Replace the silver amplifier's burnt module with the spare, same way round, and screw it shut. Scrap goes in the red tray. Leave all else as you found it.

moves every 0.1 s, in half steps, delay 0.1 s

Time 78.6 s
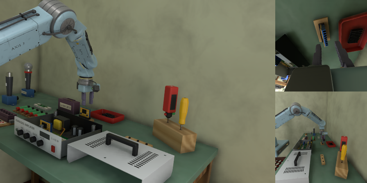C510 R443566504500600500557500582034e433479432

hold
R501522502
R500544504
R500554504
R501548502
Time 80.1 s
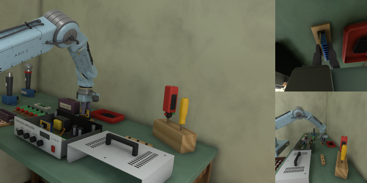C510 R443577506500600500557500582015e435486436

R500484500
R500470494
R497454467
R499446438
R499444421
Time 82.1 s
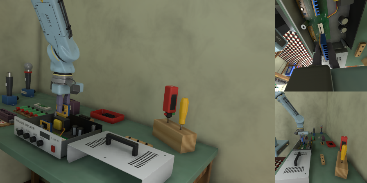C510 R439558433500600500557500582015e426445384

R500554500
R500542500
R500522500
R500508500
hold
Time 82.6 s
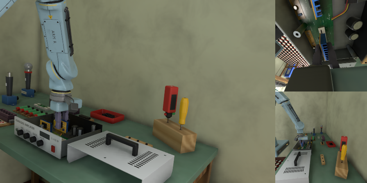C510 R439569433500600500557500582015e431449390

hold
R500506500
R502516499
R502522499
R500520500e514514514
R500518500e511512511
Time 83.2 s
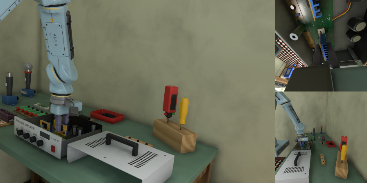C510 R439573433500600500557500582015e433451393

R502516499e507510512
R500516500e505510513
R500518500e506510515
R500522500e507514517
R500524500e509514518
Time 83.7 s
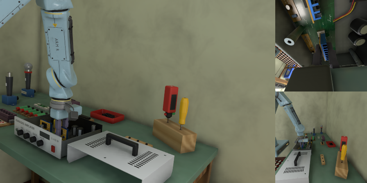C510 R440575433500600501557499582015e434453395

R500522500498500501500e509514516
hold
hold
hold
R500508500
R500500500
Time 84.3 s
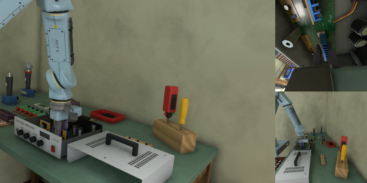C510 R439576433500600501557499582015e434453395

R500498500
hold
hold
R500498500500500500519
R500500500
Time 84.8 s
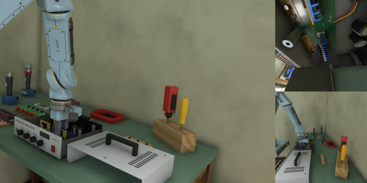C510 R439576433500600500557500582016e434453395

R499500498
R499498496
R499476496
R499452498
R501430497
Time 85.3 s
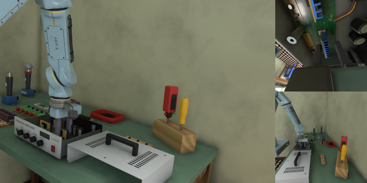C510 R439571432500600500557500582034e432450391

R507418495
R526422485
R552436473
R574466460
R588488450
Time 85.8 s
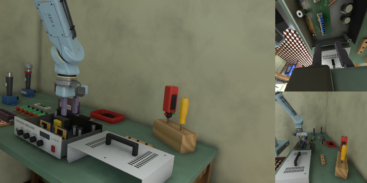C510 R449553426501600500557500582034e425443376

R593502446
R591504448
R593504448500498500500
R593504448
R594504445e543528457
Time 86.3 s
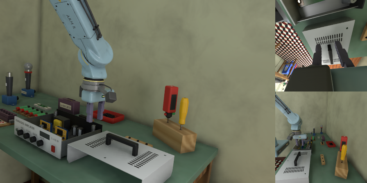C510 R474554411500600500556500583034e435448366

R589504447500500500500e540530460
R580504453
R563502464
R536500481
hold
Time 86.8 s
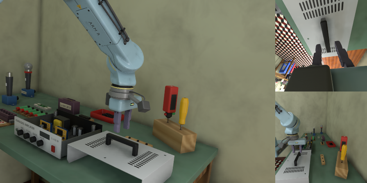C510 R493554400500600500556500583034e443454358

R498500501
hold
R500500500
hold
R500510500
R502524499
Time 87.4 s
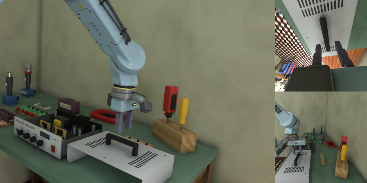C510 R493555400500600500556500583034e443455358

R504536500
R503540501
R501538502
R501538502
R503530501
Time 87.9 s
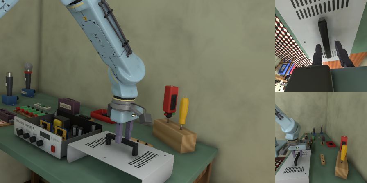C510 R493564400500600500556500583034e449459360

R503514501
R500502500
hold
hold
R501500502500502500466
R504500505
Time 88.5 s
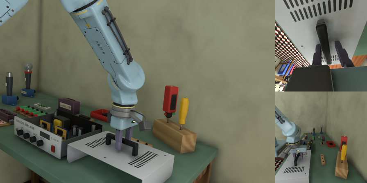C510 R493567401500600500556500583034e450460360

R504500505500500500500
hold
hold
R501498502
R501482502
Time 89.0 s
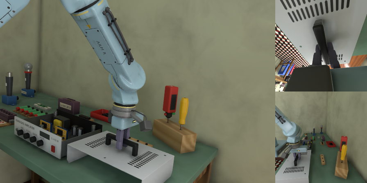C510 R494567401500600500557500582016e450461361

R500464500
R500446500
R500434500
R501430502
R499432503
